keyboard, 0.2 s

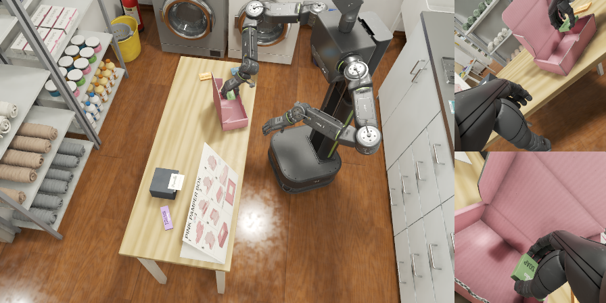R 29 1357 1158, 0 100 0, -97 0 -25, 37, tips 13 13 104, 18 63 105, 3 63 105, -10 63 102, -23 60 92. L 231 1315 913, -1 100 0, 100 1 -9, 66, tips 13 0 105, 18 -78 105, 3 -78 105, -10 -79 102, -23 -80 90. Base. Camera 1448, 1 86 52, 100 -1 0

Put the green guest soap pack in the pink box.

R> a3 f22 s1 x15 L> x1
